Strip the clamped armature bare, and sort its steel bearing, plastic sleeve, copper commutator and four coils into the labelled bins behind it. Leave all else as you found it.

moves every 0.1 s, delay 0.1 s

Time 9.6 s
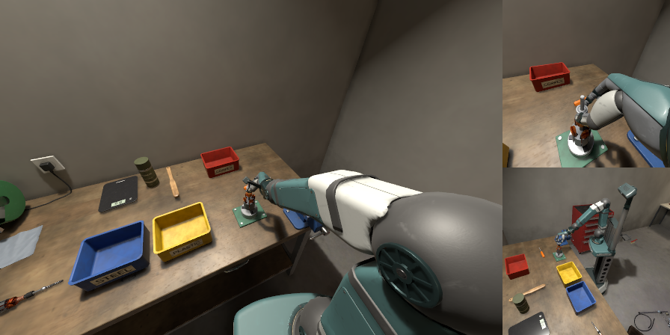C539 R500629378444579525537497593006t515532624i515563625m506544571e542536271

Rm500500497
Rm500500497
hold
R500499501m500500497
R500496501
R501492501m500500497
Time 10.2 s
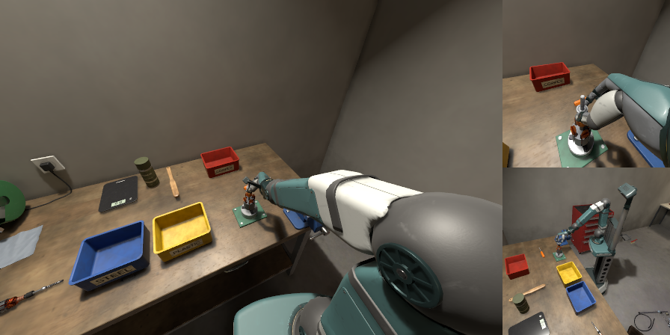C539 R500629377444579525537497593006t515532624i515563625m507544566e542536270

R501489501
R501486501
R501490500m500501499
hold
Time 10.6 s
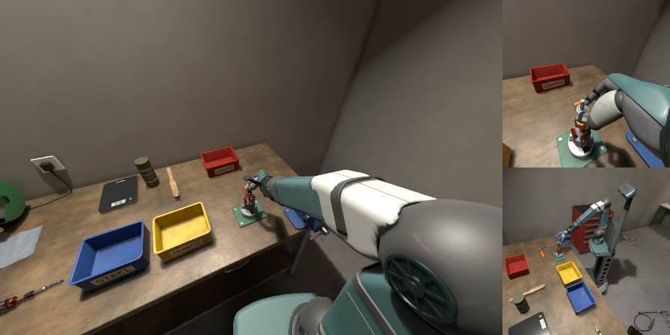C539 R501626378444579525537497593006t514532624i515563625m507544564e543536268

hold
hold
R500488501t507542477i509459476m500500499
R500477500t506536483i507464482
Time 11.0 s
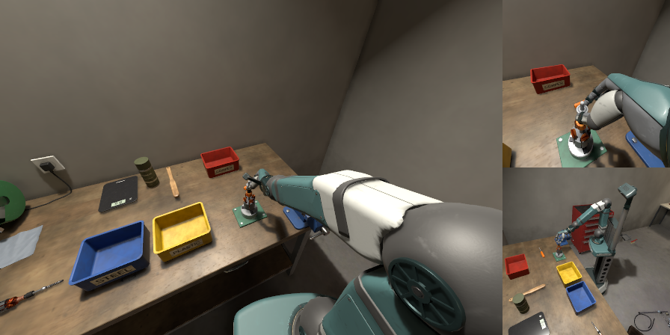C539 R500625378444579525537497593007t514532624i515563625m507545563e543536268

R500473500t505530487i506470487m500501499
R498479499500499500500t504523491i504477491
R488486496500497500500t503519494i503480493
R478493492500494499500t502516495i503482494
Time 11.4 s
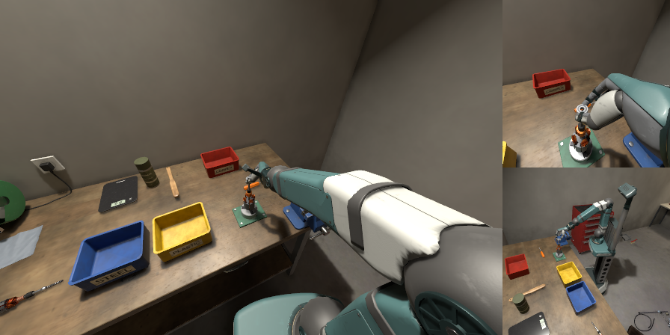C539 R500616377444579525536497593007t515532624i515564625m507546562e545536262

R466498487500490499500t501515495i503483494
R455503484499487499500t501515495i502485495
R450505482499486499500t501514496m500499501
R449507481499486499500i502486496
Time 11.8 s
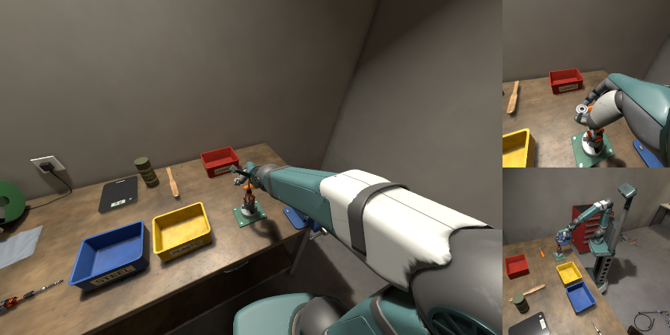C539 R484615371442580515521497598008t515531624i515563625m507546562e545536264

R448508480499486498500t501513496
R447508479499486498500i502487496
R447509479499486498500
R447509479499486498500t501512497
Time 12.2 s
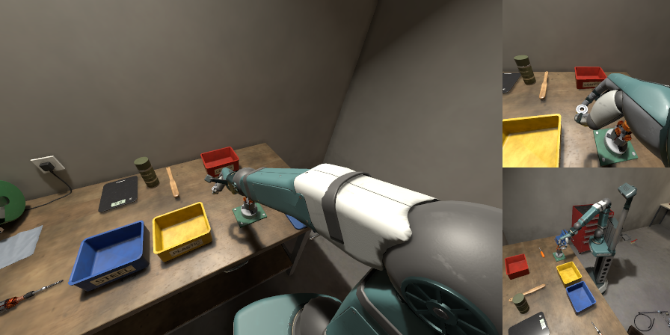C539 R463618363443582502500498600008t515531624i515564625m507545563e541536271

R447509479499486497500
R447509479499486497500
R448509479499487497500
R448509479499487497500
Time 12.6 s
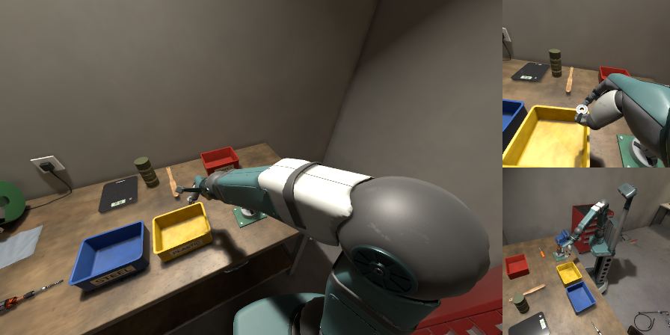C539 R442622354448585490480499598009t515530624i515563625m507545563e532537279

R448509479500488497500
R447510479500488497500
R448510478500489497500
R448509478500489497500
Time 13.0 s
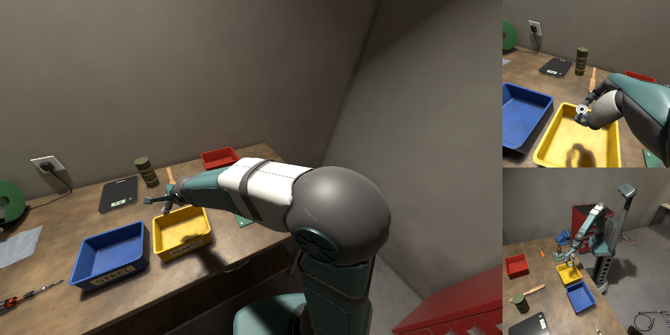C539 R423626347455587482465501594009t515530624i515563625m507545563e522540284

R448509478500490498500
R449509479500491498500
R449509478500491499500
R449509478500491499500
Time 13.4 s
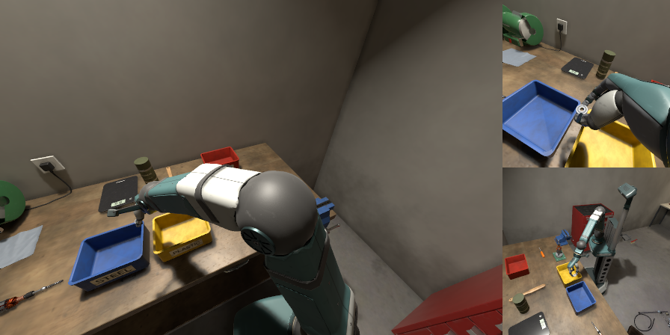C539 R399630336463589475450503587009t515530624i515563625m507545563e504548288

R451509479500492499500
R454510480500493499500
R463510483500495500500
R474509488500496500500
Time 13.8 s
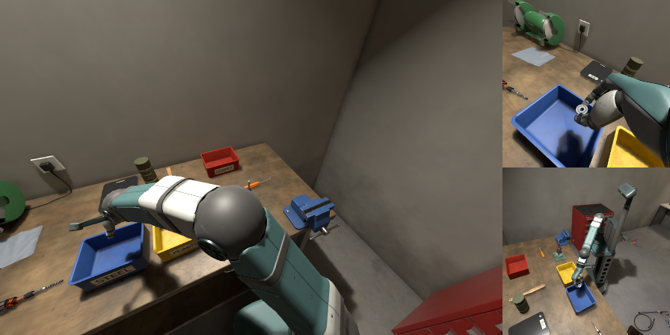C539 R379635328468590471441504580009t515530624i515563625m507545563e491557290

R487505494
R496501498
R500500499500500501500
hold
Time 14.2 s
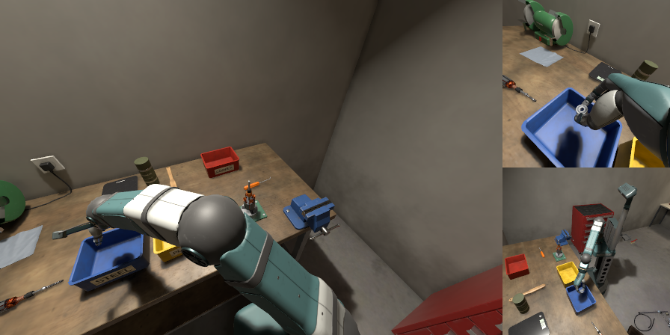C539 R374636325469590471439504579009t515530624i515563625m507545563e488559290

hold
R500510500
R501521500
R501531500
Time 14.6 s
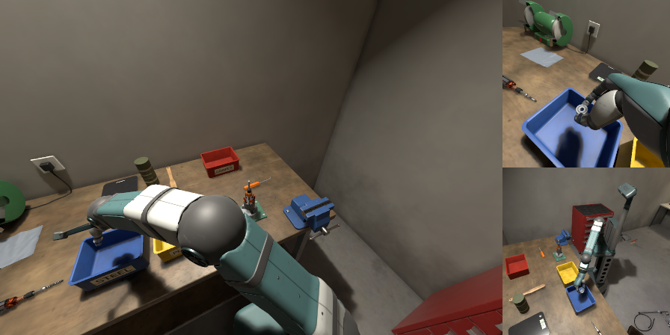C539 R374639325468590471439504579009t515530624i515563625m507545563e487560290

R500537500
R500543500
R500542500
R501537500
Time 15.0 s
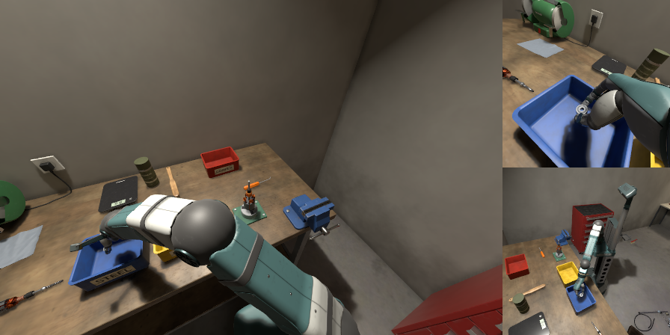C539 R374656325468590471439504579009t515530624i515563625m507545563e482566292

R501531500t500510497i501490497
R501523500t500503499i501497499
R500516500t500499500i500501500
R500508500t500497500i500503500
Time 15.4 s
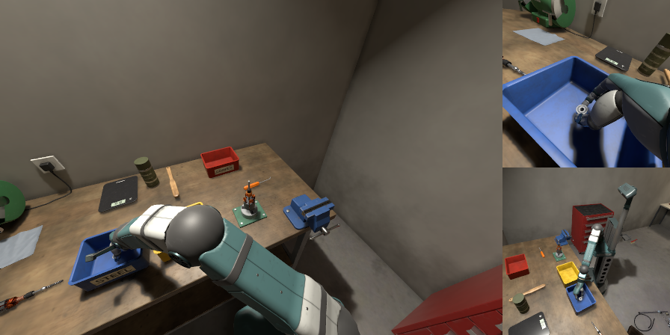C539 R374668325468590471439504579010t515529624i515564625m507545563e478571293

Rt501495500i500505500
Rt500488500i500512500m500499505
Rt500491500i500509500m500498507
Rm500499509
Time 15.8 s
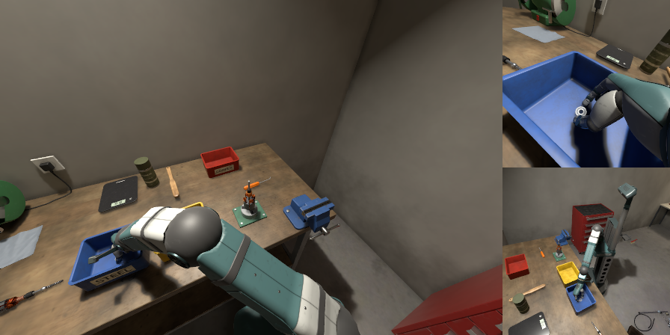C539 R374670325468590471439504579018t515524624i515570625m507544564e478572294

hold
R500498500m499501504
R500488500
R501476500t500501500m500500502
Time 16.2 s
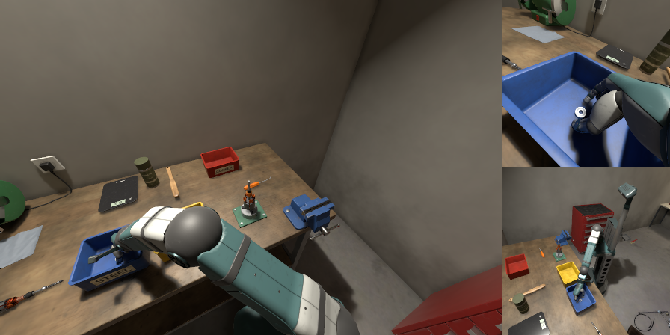C539 R374669325468590471439504579026t515518624i515575625m506544573e479571293

R501464500t500505500i500496500m500500501
R500457500t500502500i500498500
R501456501t500505500i500496500m500500499
R504458502500501500500t500499500i500500501m500500501
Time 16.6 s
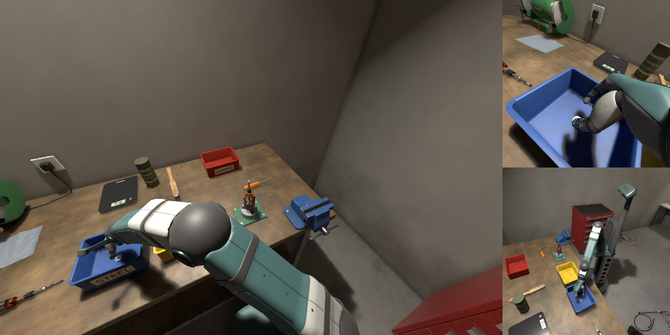C539 R374655325468590471439504579022t515521624i515573625m506543574e483565292

R514461507500502501500i500501500m500500501
R525464512500504501500i500501500m500500501
R534468517499506501500
R540471519499507501500
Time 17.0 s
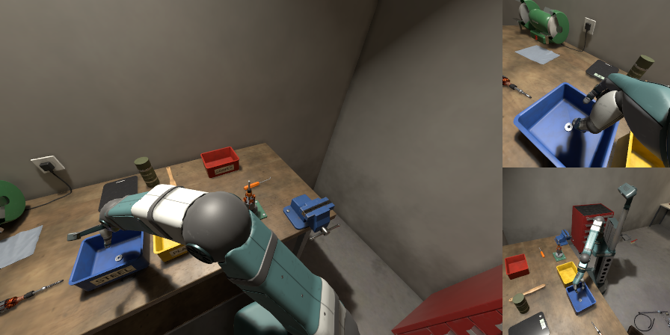C539 R382637329465590472442503582023t515520624i515574625m506543575e495554290

R543475521500507501500
R544478521500507501500
R546481521500508502500
R547482521500509502500
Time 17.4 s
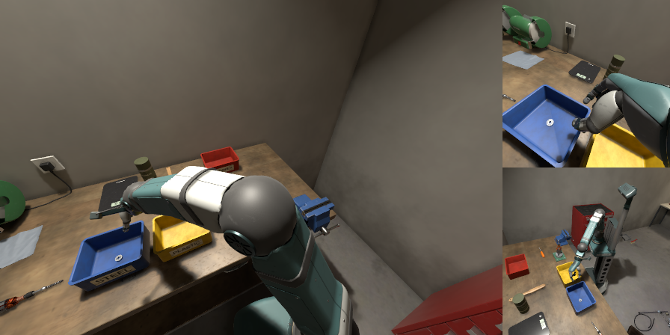C539 R400626338460589476452502588023t515520624i515574625m506543575e510545287

R548484521499510502500
R548485521499510502500
R549486521500510502500
R549487521500511502500
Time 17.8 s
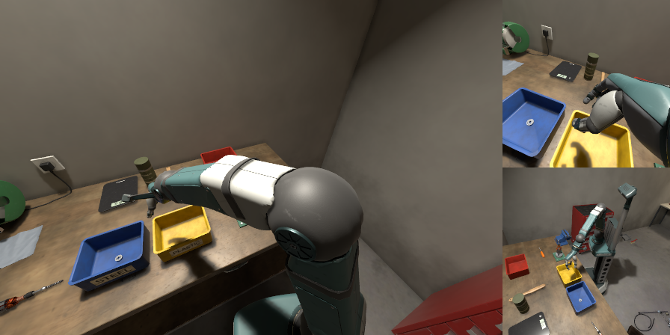C539 R420619346454587482465501594023t515520624i515574625m506543575e525539282

R550489520500511503500
R551490520500512503500
R552490519501512503500
R551492519501512503500
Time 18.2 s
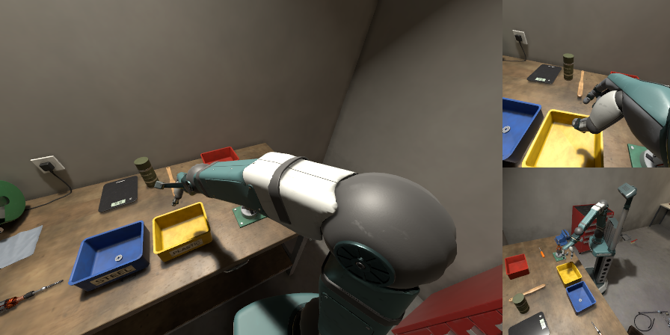C539 R441614355447584490482500598023t515520624i515574625m506543575e536537275

R551493518500513502500
R552494518500513502500
R554495517501514502500
R554497516501514502500
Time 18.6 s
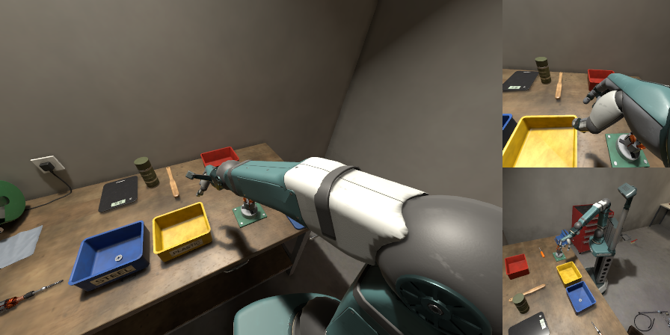C539 R459611361443582500498499600023t515520624i515574625m506543575e543536269

R553499516501514502500
R554501515501514502500
R554503514501514501500
R554507513501514501500
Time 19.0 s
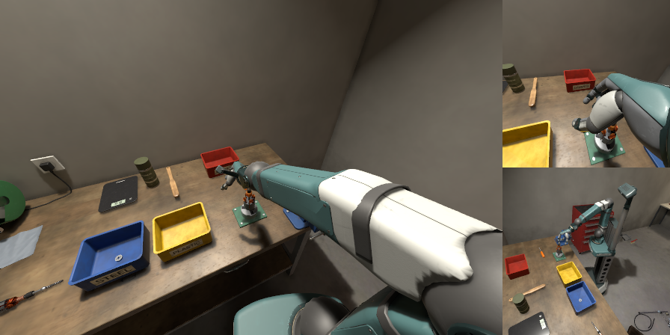C539 R481611368441580513518498598023t515520624i515574625m506543575e547537260

R552513511501514501500
R548518510501513501500
R535524508501509500500
R520528508501505500500
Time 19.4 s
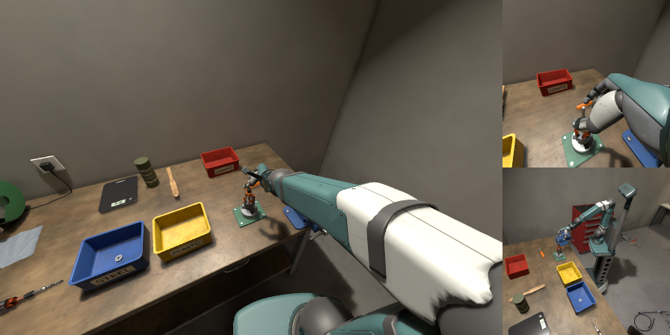C539 R502616372443578525537497593023t515520624i515574625m506543575e546537256

R507525507
R499518505
R498509503
R499503501500500500500
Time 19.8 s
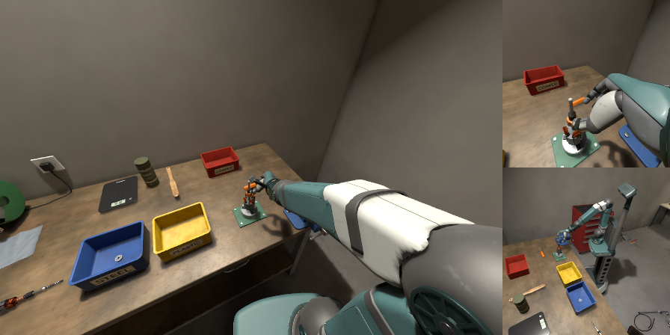C539 R506626375444578528541496591023t515520624i515574625m506543575e544536263

hold
R500500500
hold
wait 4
R495507503500499500500
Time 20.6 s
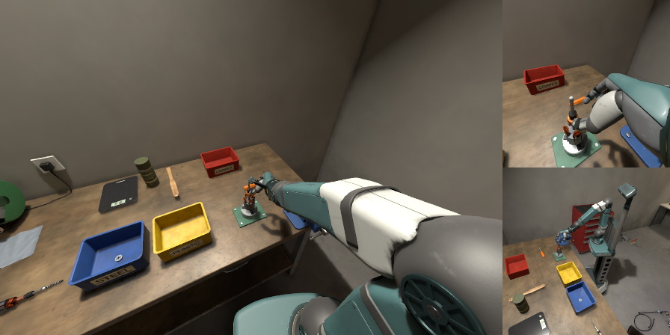C539 R505626375444578528541497591023t515520624i515574625m506543575e544536265

R490513505500498500500i500499500
R490514506500498500500t501511498i501489498m500500498
R492510504500498500500t500503500i500497500m500500499
R494507502t501515497i501486497m500500498
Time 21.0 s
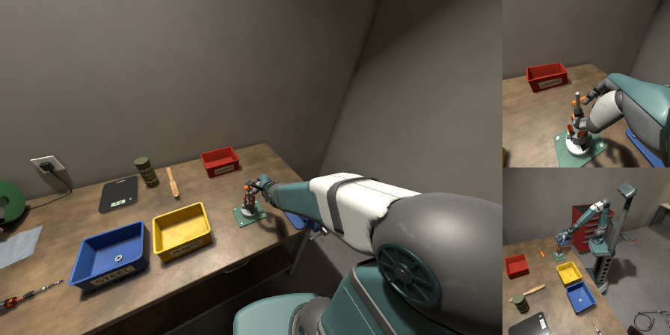C540 R502631377443578527539497592016t515525624i516568625m506543574e542536270

R496506502500499500500t499497501i499503501m500500501
R497504501
hold
hold
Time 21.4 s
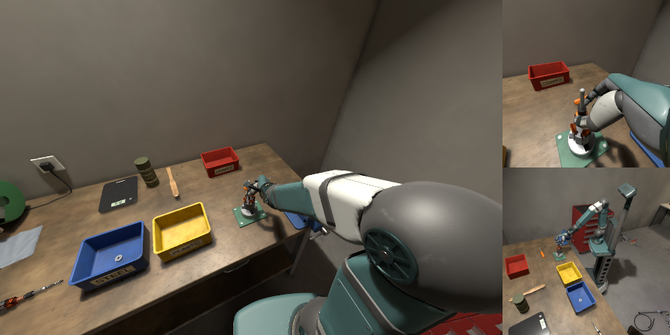C539 R500633378443578526538497593016t515525624i515569625m506543574e541536274

Rt501505500i500495500
hold
Ri500494500
Rt500504500i500494500
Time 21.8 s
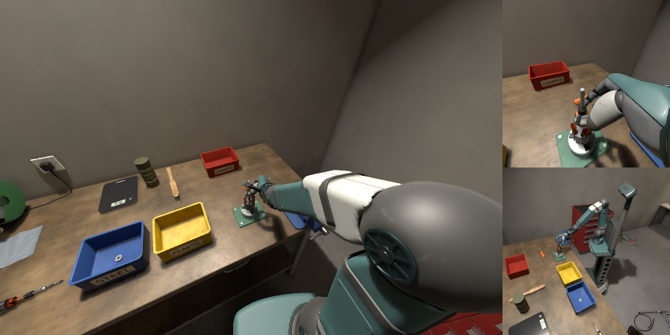C539 R500633378443578526538497593011t515528624i515565626m506543574e541536274

Rt500504500i501494500
Ri501494500
Rt500504500i500499500
Rt500509497i501489496m500500499
R500500500t503528488i506470485m500500497
Rt506543475i510456471
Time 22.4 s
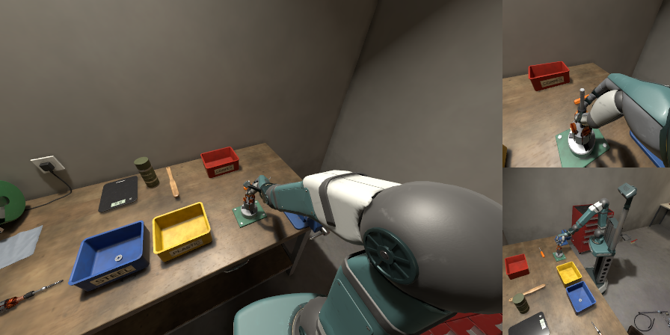C539 R500633378443578526538497593005t515532624i515561626m506543574e541536274

Rt507547470i511454466m500500497
Rm500500497
Ri511454466m500500497
Rt507545471i511453466m500500497
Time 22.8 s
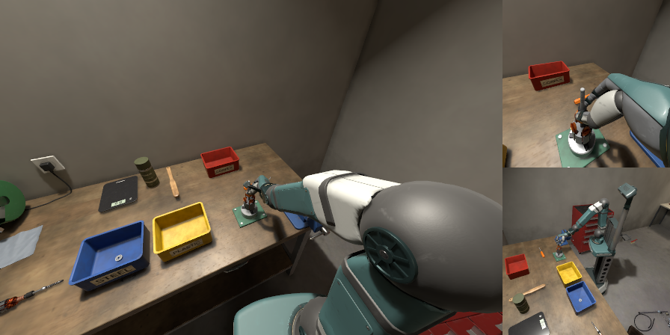C539 R500633378443578526538497593002t515535623i516560625m506544570e541536274

Rm500500497
hold
R501495501m500500497
R501491501
R500488501m500500497
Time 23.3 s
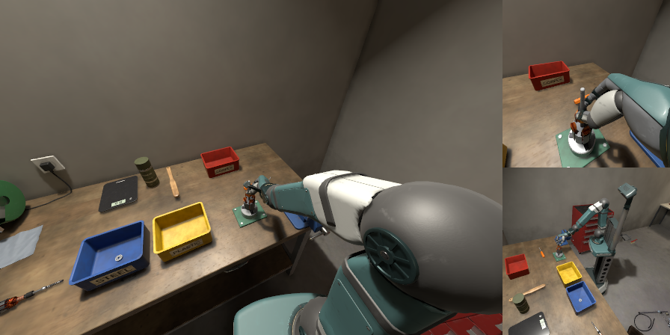C539 R501633377443578526538497593002t515535623i516560625m507544566e541536274

R501489501
R500494501
Rm500501499
R501498501
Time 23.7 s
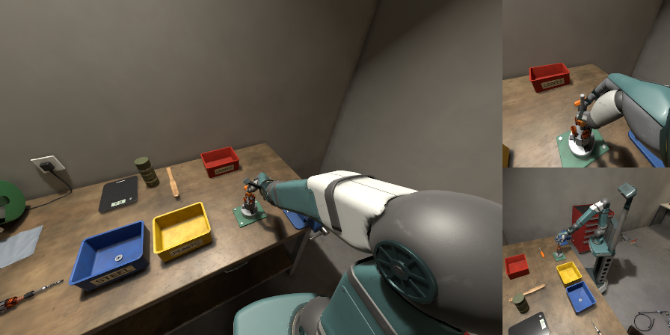C539 R500630378443578526538497593002t515535623i516560625m507544564e542536271

hold
R501497501t507542474i511454469
R501486501t506537480i509459475m500501499
R501475501t504531485i507465481
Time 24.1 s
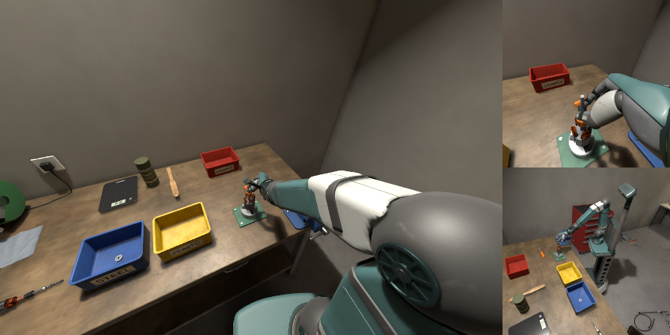C539 R501629378443578526538497593002t515535623i516560625m507545563e542536271

R501466501t503525490i505471487
R499466500t502519493i504477491
R495474498500499500500t502518494i503480492
R488485496499497500500t503516495i501481493
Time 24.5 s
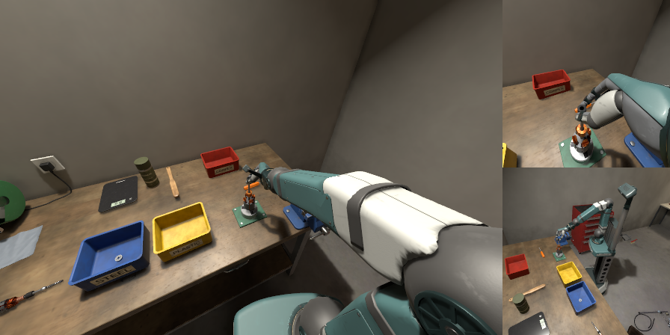C539 R500615377443578526537497593004t514533624i518559626m507546562e545536262

R475497492498493499500t504515495i501483493
R463505487497490498500t504515495i503484494
R455511483495488498500t502514496i502485495
R451513482494487497500i501486495m500499501
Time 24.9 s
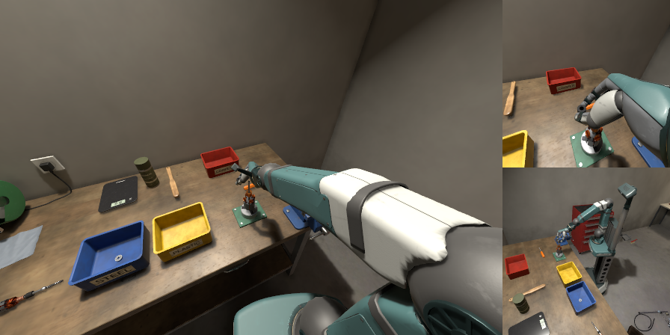C539 R486616372442580514524500597005t516532624i516559625m507546562e545536264

R449516482492487496500
R448517482492487495500t501514496
R447517481491487494500
R447517480491487494500i502487496
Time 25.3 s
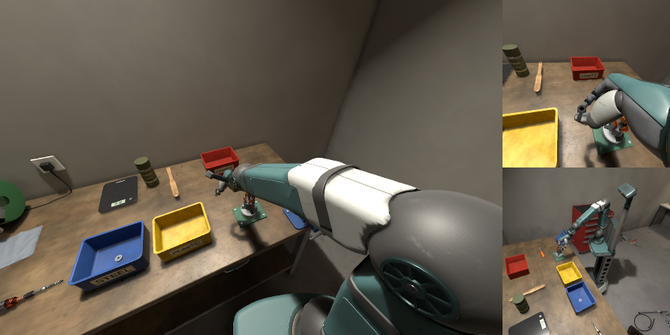C539 R468622365446584496508509599005t516532624i516559625m507545563e541536271

R448517480492487494500
R448517480494488494500
R449517480495488495500
R451517480496489496500
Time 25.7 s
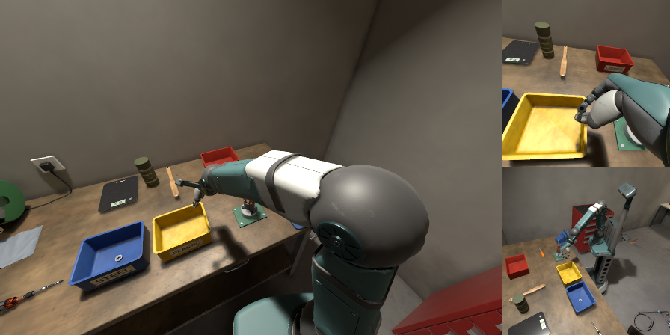C539 R447630356457588478491520598005t516532624i516559626m507545563e531538282

R461516483497492498500
R473514488499495499500
R485508493
R494502496500499500500
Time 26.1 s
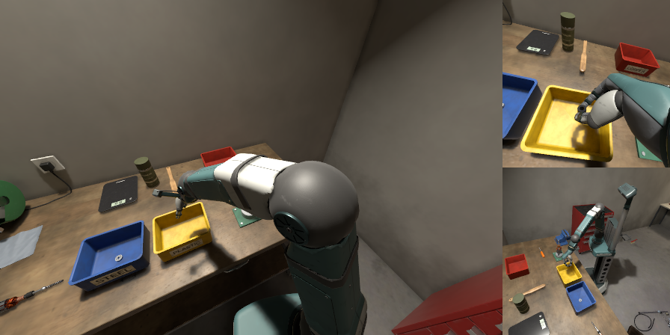C539 R433636350463588471482524595005t516532624i516559626m507545563e520541288

hold
hold
R500510500
R500521500
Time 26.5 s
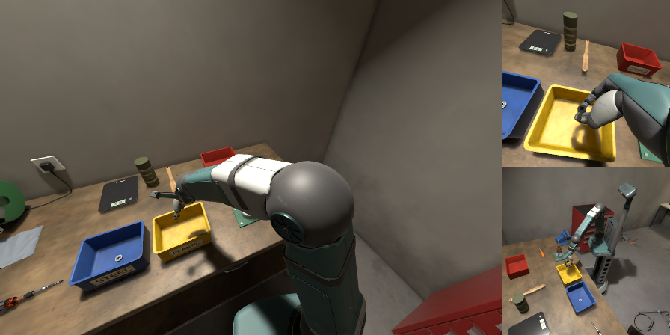C539 R432637350463588471481524595005t516532624i516559626m507545563e519542288

R500531501
R500537500
R501541500
R501541500
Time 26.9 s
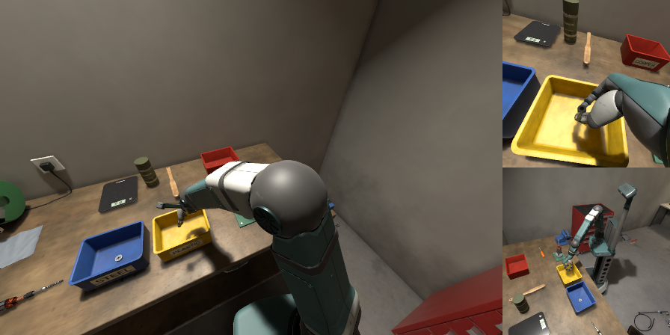C539 R432651349463588471481524595005t516532624i516559626m507545563e514544292

R501536500
R501529500t501510497i502490496
R501522500t500503499i500496499
R501516501t500499500i500501500
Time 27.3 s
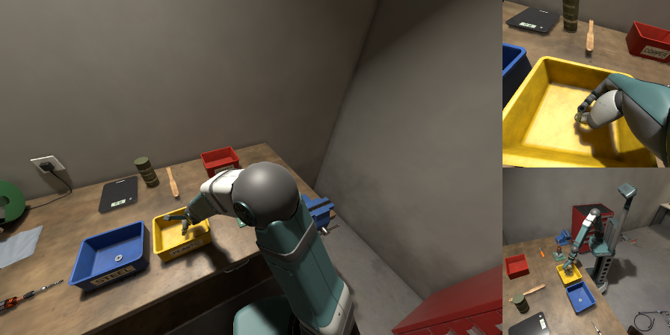C539 R432666349463588471481524595005t516532624i516560626m507545563e507550299

R500509501t500497500i499503500
Rt500495500i499505500
Rt500488500i500513499m500498503
Rt500492500i500510500m500499507
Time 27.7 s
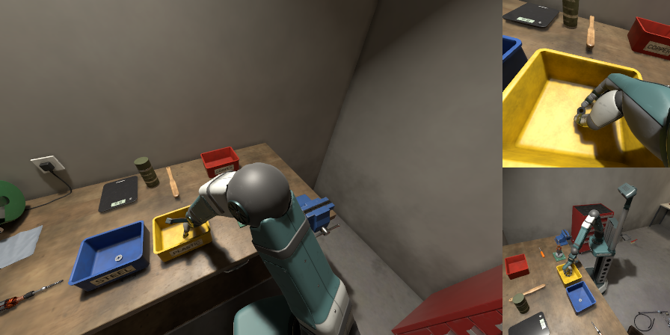C539 R432669350463588471481524595011t515528624i515564626m507545563e505551300

Rt500496500i500506500m500499505
Rm500500506
R500498500i500499500m499500505
R500488500m499500505
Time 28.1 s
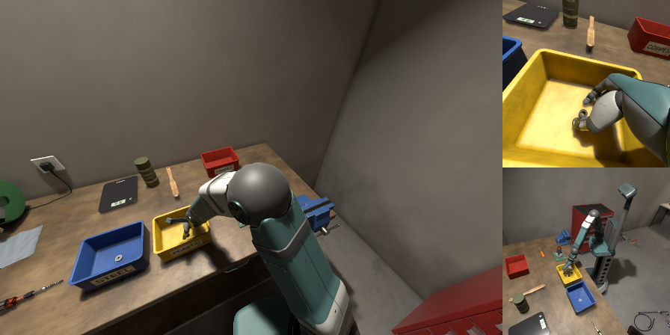C539 R432668350463588471481524595021t515522624i515572626m507543571e506551300

R500476500t500497500i500503500m500500502
R501464499m500501501
R501457500t500497500
R500460500
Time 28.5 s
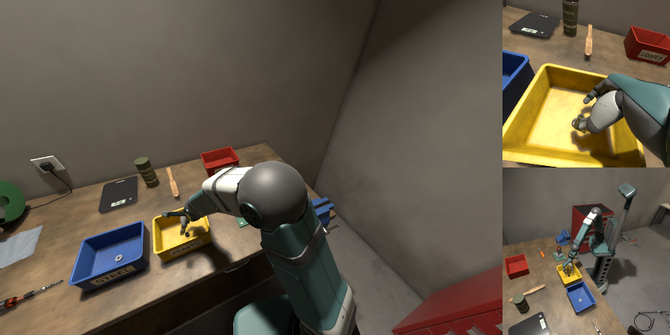C539 R432654350463588471481524595025t515519624i515575626m506544574e512546294

R502467500m500500501
R511474500500502501500
R523478500501504502500
R536480500502505502500
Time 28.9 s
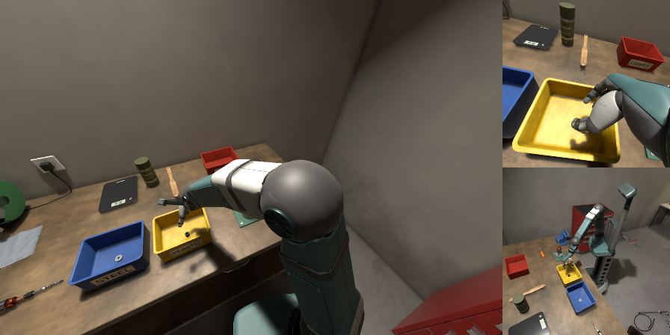C539 R437642350461588473484523596026t515519624i515575626m506544574e521541288

R545481502502507502500
R550483504503509503500
R552485505504510504500
R553486507506511504500
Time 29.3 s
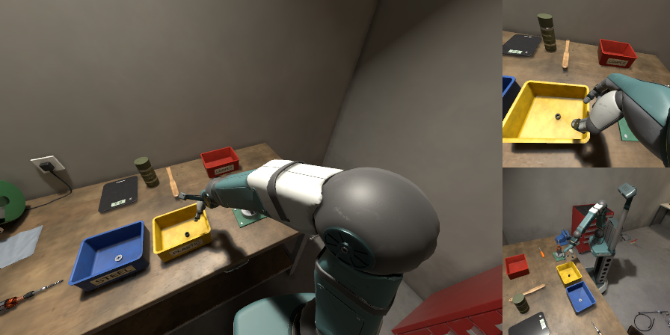C539 R454635351455587481493518598026t515519624i515575626m506544574e531538280

R553487508506511504500
R553488510507512504500
R553489512507513504500
R553490515507514504500
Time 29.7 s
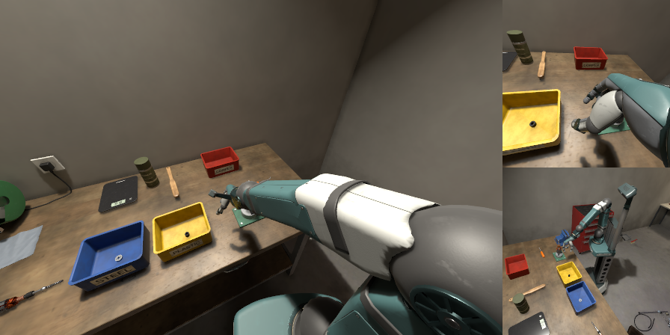C539 R476629355446584497509509599026t515519624i515575626m506544574e544536267

R552490517507515503500
R551492520506515502500
R549494523506514502500
R541499526505512501500
